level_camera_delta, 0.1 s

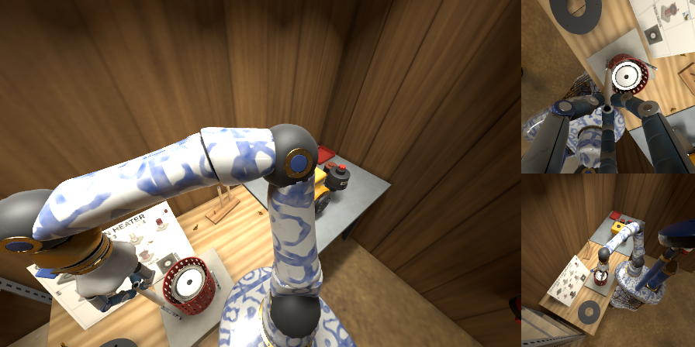R -270 434 121, 0 100 0, 39 0 92, 10, tips 0 -14 147, 11 6 147, -11 6 148. Base. Camera 842, 0 67 75, 100 0 0

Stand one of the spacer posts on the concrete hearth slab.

R497507493500500500490t500505498i487495493m513495493 B500500500
